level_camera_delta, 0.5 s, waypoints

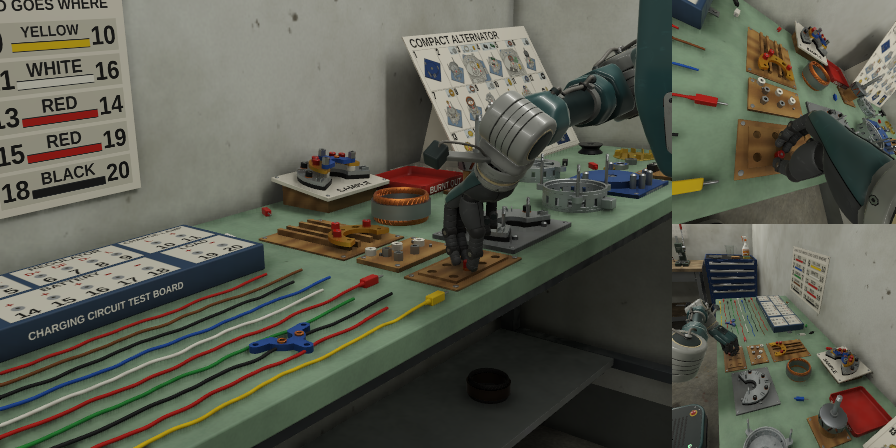R 171 350 1071, 1 100 0, -31 0 95, 14, tips 15 33 125, 24 62 125, 7 61 126, -10 40 66, -21 39 59. Base. Camera 368, -1 27 96, 100 4 0

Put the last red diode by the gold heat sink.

R500500500500500500491t500502500i500490500m500496499r500500499l500500500 B500501500
